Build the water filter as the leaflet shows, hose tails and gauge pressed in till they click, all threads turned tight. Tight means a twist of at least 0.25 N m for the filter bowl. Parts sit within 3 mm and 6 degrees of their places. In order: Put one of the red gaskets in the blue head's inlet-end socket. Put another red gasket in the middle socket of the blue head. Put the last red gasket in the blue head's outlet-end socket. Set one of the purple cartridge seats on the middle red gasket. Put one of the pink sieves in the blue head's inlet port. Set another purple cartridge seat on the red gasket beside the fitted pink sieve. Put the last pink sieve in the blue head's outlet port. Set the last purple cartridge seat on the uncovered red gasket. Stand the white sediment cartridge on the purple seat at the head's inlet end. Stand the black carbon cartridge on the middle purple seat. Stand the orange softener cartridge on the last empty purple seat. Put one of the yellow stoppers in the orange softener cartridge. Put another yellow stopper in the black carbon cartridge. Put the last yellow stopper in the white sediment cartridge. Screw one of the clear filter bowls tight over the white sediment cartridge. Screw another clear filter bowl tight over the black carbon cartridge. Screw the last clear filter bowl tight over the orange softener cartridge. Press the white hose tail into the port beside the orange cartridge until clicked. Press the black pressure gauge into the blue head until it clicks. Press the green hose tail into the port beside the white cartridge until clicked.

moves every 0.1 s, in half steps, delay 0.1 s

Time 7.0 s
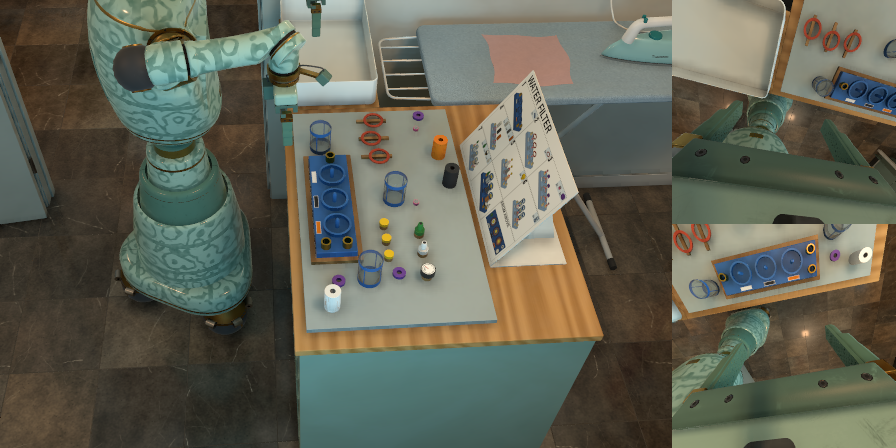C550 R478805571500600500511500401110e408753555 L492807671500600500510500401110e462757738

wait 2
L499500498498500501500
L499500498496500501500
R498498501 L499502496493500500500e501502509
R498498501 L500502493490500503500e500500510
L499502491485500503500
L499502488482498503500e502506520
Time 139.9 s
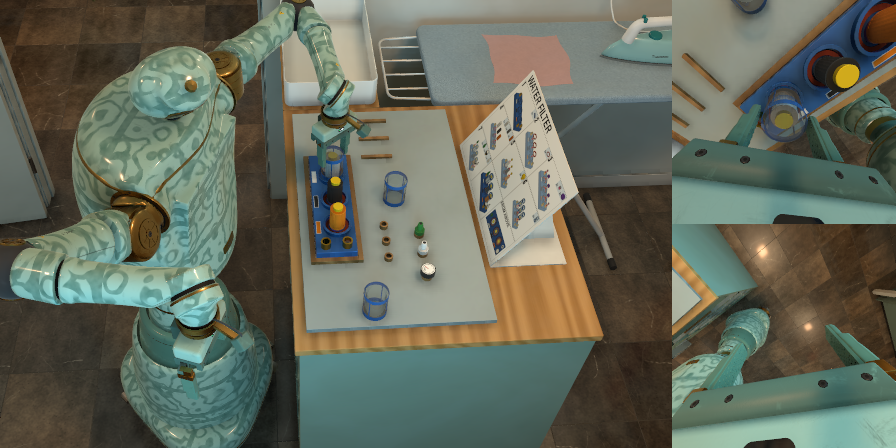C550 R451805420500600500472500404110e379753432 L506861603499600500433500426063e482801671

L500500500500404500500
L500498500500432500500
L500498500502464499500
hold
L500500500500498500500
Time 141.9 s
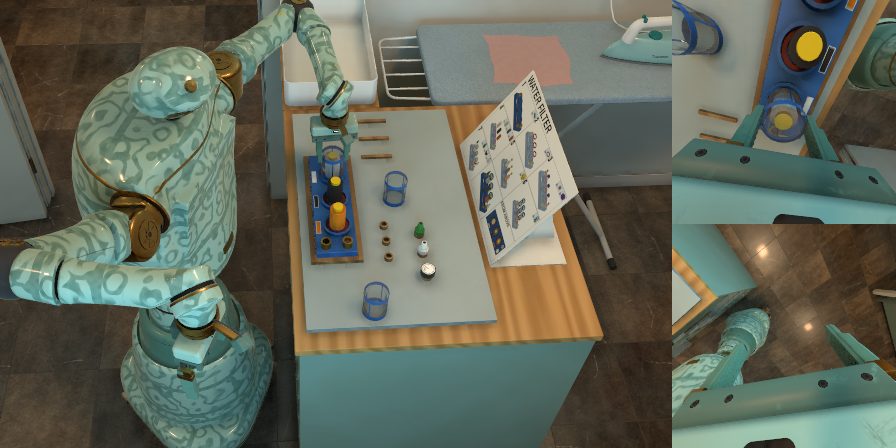C550 R450805420500600500472500404110e379753432 L506861603500600500400500508056e482801671

L501500504501624502500
L501500504501624502500
L502500503501624502500
L502500503501622502500
L502500503501622502500
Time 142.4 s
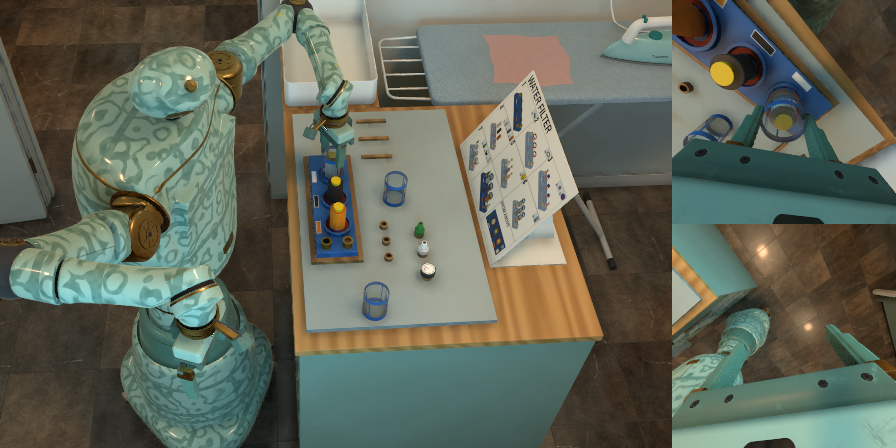C550 R450805420500600500472500404110e379753432 L506862603500600499464501593056e481803672

L502500503503622500500
L504500502502624499500
L503500500500624500500
L503500500500624500500e502498499
L502500499500624500500
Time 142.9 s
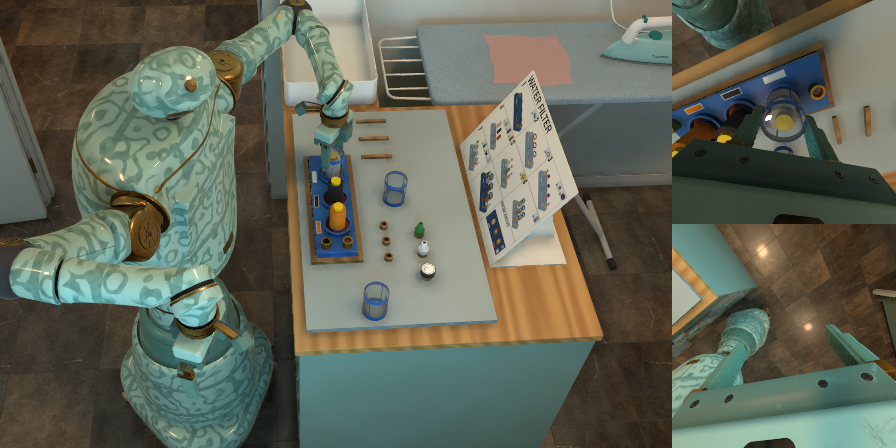C550 R450805420500600500472500404110e379753433 L506862604500600500568500573056e481804672

L502500499500618500500
L502500499500596500500
L500500497500568500510
L500500497500536500508
hold
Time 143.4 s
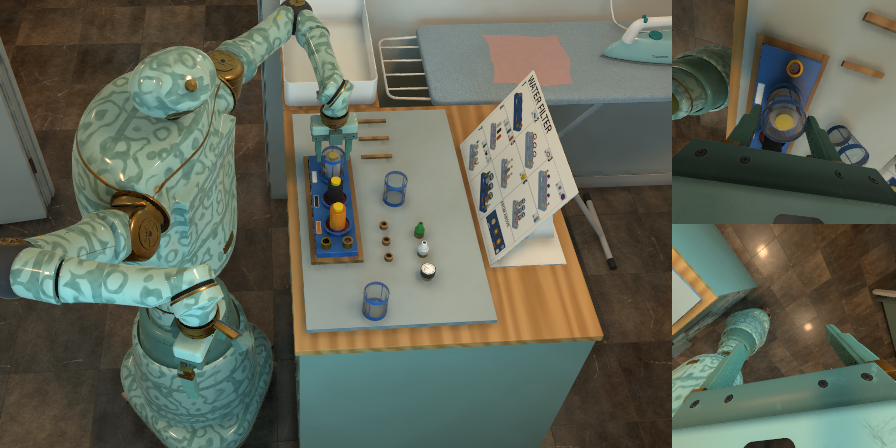C550 R450805420500600500472500404110e379753433 L506862603500600500600500507064e481804672

L500500500500502500500
L498498501500492500500
L498498501500450500500
L500498500500404500500
L500500500500382500500
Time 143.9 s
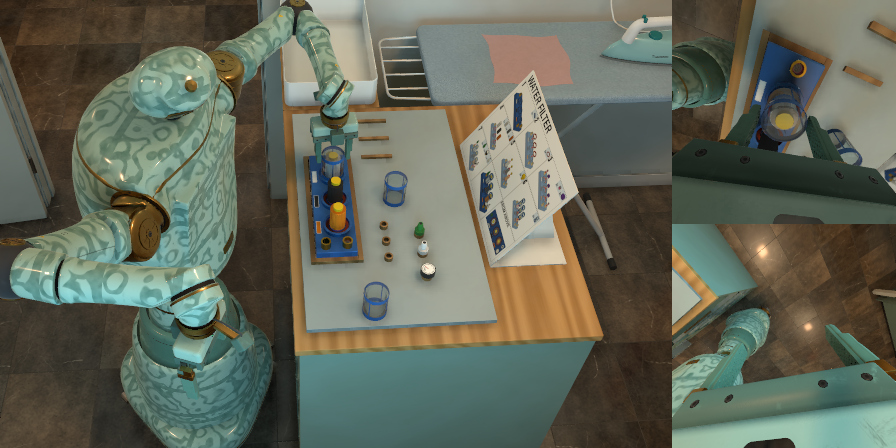C550 R451805420500600500472500404110e379753432 L506862603500600500592500539064e481804672

L500500500502378499500
L500498500502378499500
L500498500502378499500e503490500
L498500501500378500500
L500498500500378500500
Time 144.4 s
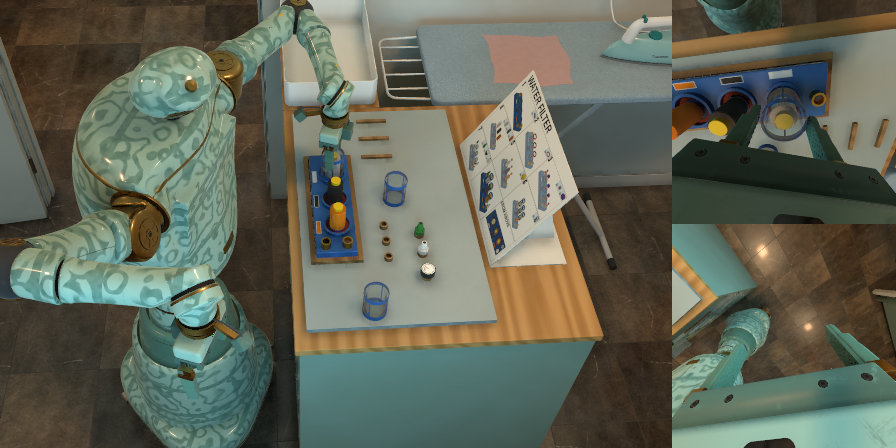C550 R451805420500600500472500404110e379753432 L506862603500600500505500600064e481803671

L500498500502378499500
L500498500502376499500
L498500501502376499500
L498500501500378500500
L500500500500378500500
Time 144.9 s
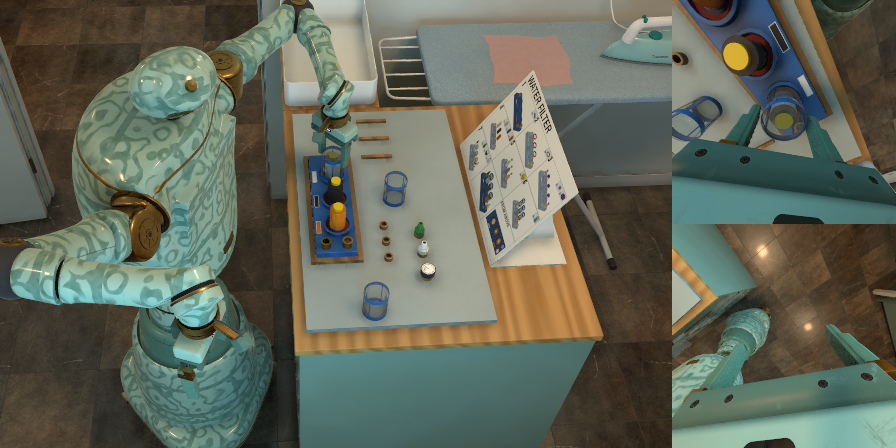C550 R451805420500600500472500404110e379753432 L506862603500600500412500548064e482802671

L500498500500378500500
L500498500502378499500
L498498501502378499500e502490499
L497500500500378500500
L500498500500378500500
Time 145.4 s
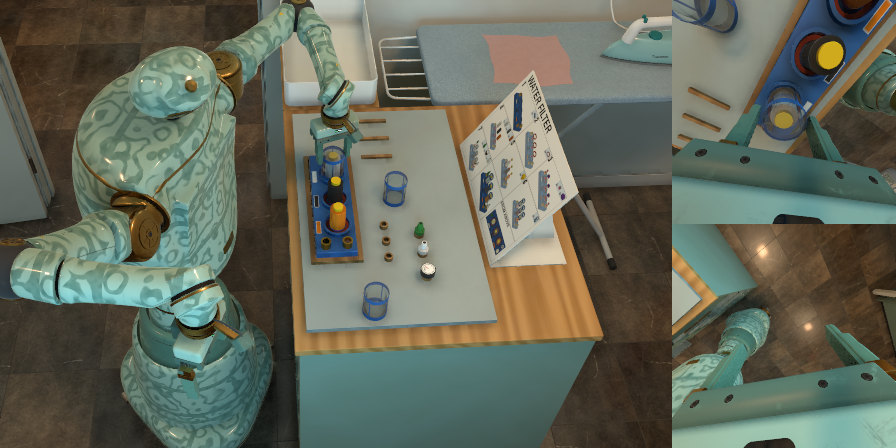C550 R451805420500600500472500404110e379753433 L506861603500600500418500442064e482801671

L500498500500378500500
L500498500502382499500
L500500500502404499500
L500500500500432500500
L500500500500462500500
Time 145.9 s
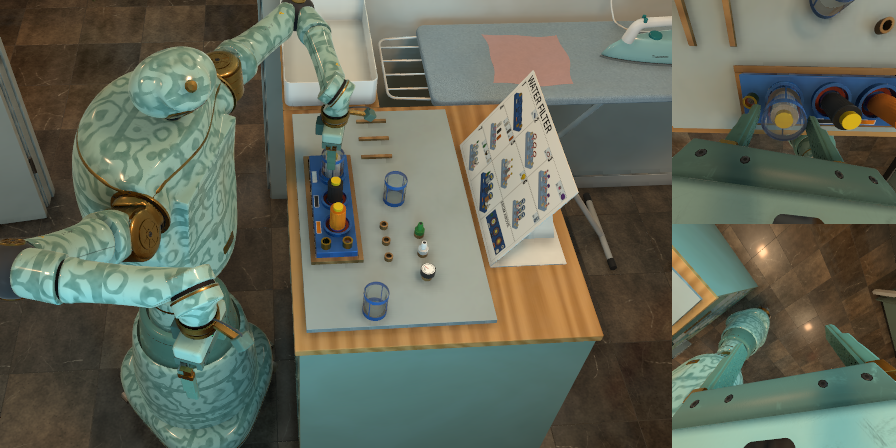C550 R451805420500600500472500404110e379753433 L506861603500600500497500400064e482801671

hold
hold
hold
L498498501500502500487
hold
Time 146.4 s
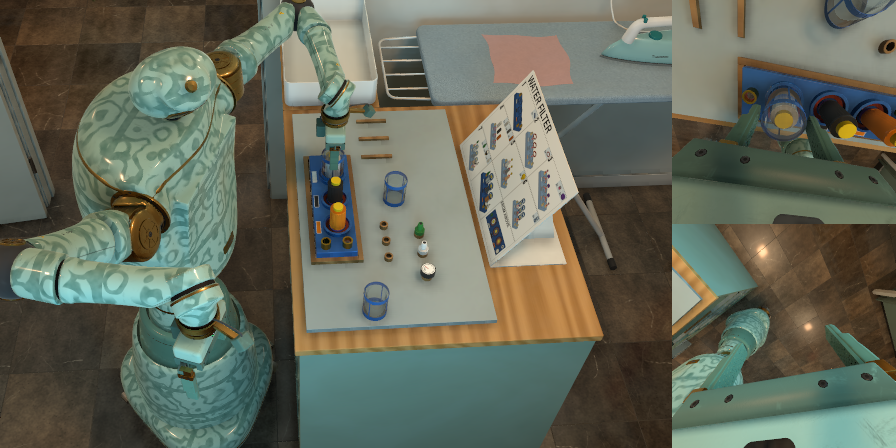C550 R451805420500600500472500404110e379753433 L506861603500600500502500400056e482801671

hold
hold
L500500500500526500494
L500500500498574501500
L500500500498608501500
L498500501498620501500
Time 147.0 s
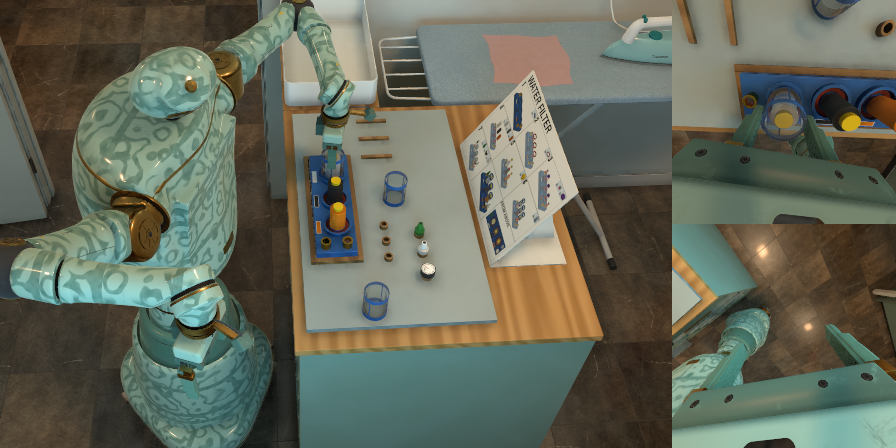C550 R450805420500600500472500404110e379753433 L506861603500600500468500405056e482801671

L498500501498622501500e498496501
L498500501498622501500
L498500501500622503500
L498500501500622503500
L498500501500622503500
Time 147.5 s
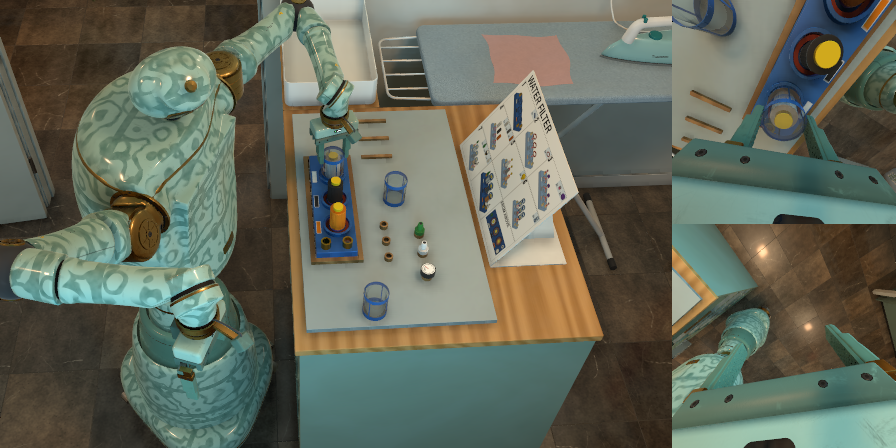C550 R450805420500600500472500404110e379753432 L506861603501600500401501487056e482801671

L498500501501622504500
L498500501501624504500
L500500503501622504500
L501500502502622503500
L501500502501622502500
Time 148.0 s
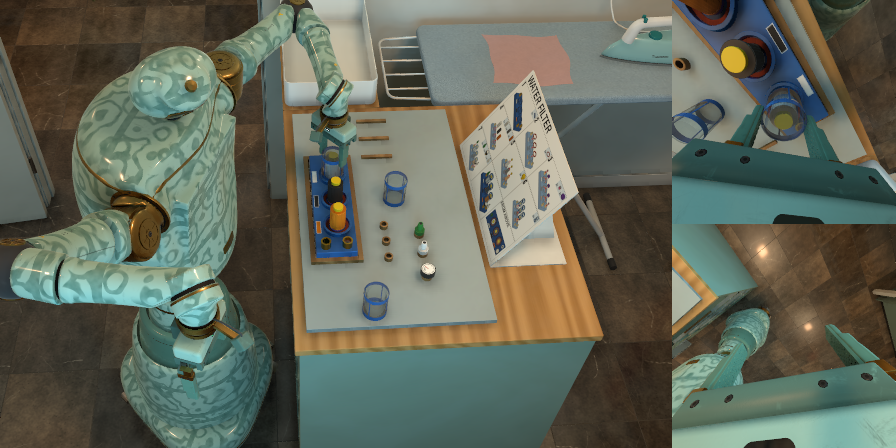C550 R450805420500600500472500404110e379753432 L506862603501600499445501583056e481803672

L501500502501622502500
L501500502503624500500e505498497
L501500502503622500500
L500500500503622500500
L500500500502622499500
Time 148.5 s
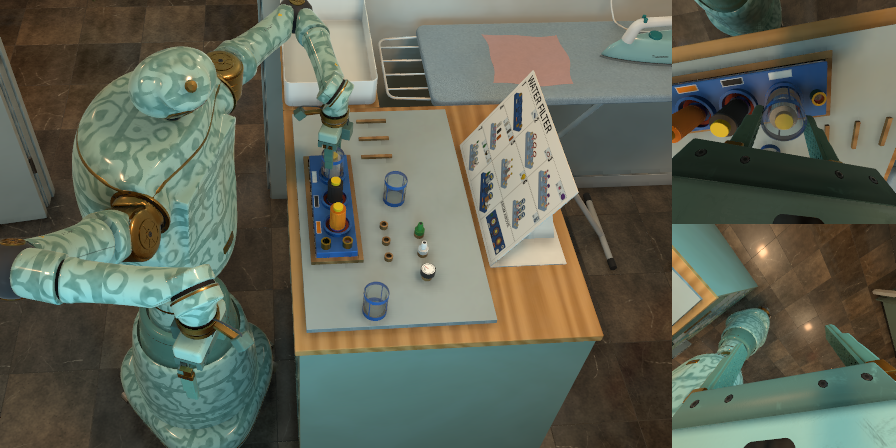C550 R450805420500600500472500404110e379753433 L506862603500600499550501586056e481803672

L500500500502622499500
L500500500500608500500
L500500500500582500500
L500500500500552500510
L500500500500524500507
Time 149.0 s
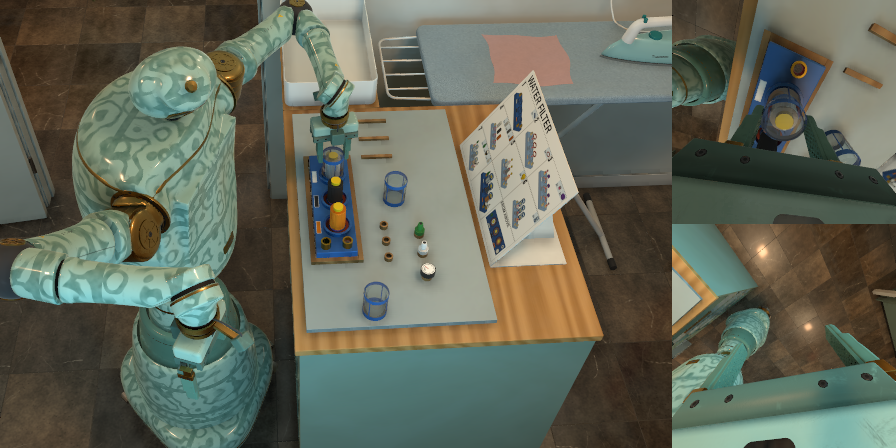C550 R450805420500600500472500404110e379753433 L506862603500600499599500512061e481804672

hold
hold
L500500500500472500500
L500498500502426499500
L500498500502390499500
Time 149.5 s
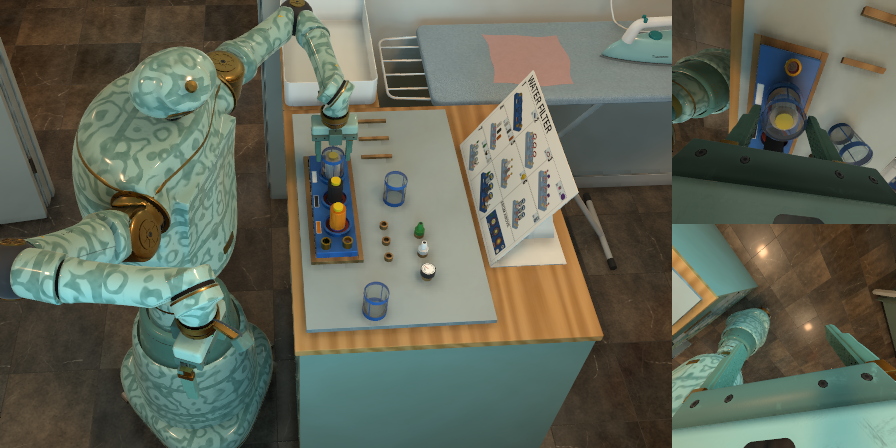C550 R451805420500600500472500404110e379753433 L506862603500600500598500520063e481804671

L500498500500380500500e502490499
L500500500500378500500
L498498501502378499500
L498500501502378499500
L500498500502378499500
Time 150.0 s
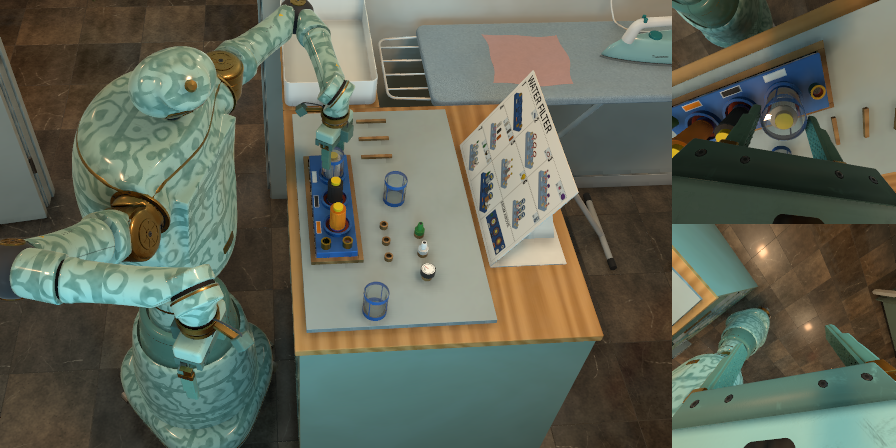C550 R451805420500600500472500404110e379753432 L506862603500600500527500596063e481803671

L500498500500376500500
L500498500499376498500
L500500500502376499500
L497500500502378499500
L499498498500378500500
